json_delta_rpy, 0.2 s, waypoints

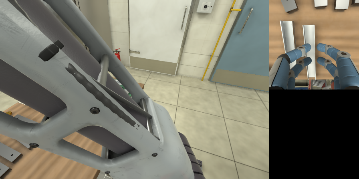R 613 365 89, -1 0 -100, 37 -93 -1, 12, tips 19 -14 147, 18 14 146, -18 14 146, -18 -14 146. Base. Camera 277 126 535, 53 -58 -62, -74 -67 0

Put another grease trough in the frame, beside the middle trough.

{"arm": {"position": {"x": -0.8, "y": -2.1, "z": -25.0}, "grip": 0.10, "thumb": {"thumb_x": 0.0, "thumb_y": 0.3, "thumb_z": 0.1}, "index": {"index_x": 0.0, "index_y": -0.5, "index_z": -0.6}, "middle": {"middle_x": 0.0, "middle_y": 0.2, "middle_z": -0.2}, "ring": {"ring_x": 0.0, "ring_y": -0.3, "ring_z": -0.1}}, "base": {"forward": 0.0, "left": -0.1, "turn_left": 0.0}}
